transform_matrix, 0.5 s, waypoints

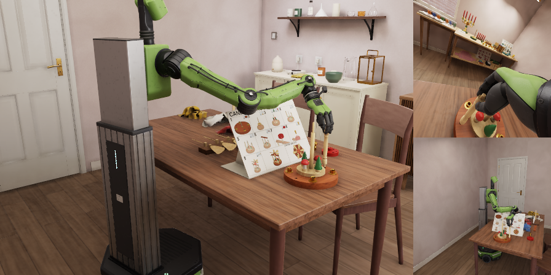R 391 -709 194, 1 -20 -98, -61 -78 15, 12, tips 15 33 124, 23 61 125, 7 59 125, -11 43 55. Base. Camera -1135 -1407 672, 71 64 -30, 66 -75 -2
matrix: 0.795 -0.606 0.009 0.391 -0.593 -0.781 -0.196 -0.709 0.125 0.151 -0.981 0.194; gripper: 0.012; thumb: 0.015 0.033 0.124; index: 0.023 0.061 0.125; middle: 0.007 0.059 0.125; ring: -0.011 0.043 0.055
base: 0.000 0.000 0.000

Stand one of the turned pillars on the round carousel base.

matrix: 0.796 -0.605 0.008 0.391 -0.592 -0.781 -0.198 -0.710 0.126 0.153 -0.980 0.185; gripper: 0.000; thumb: 0.016 0.049 0.119; index: 0.022 0.054 0.123; middle: 0.006 0.051 0.121
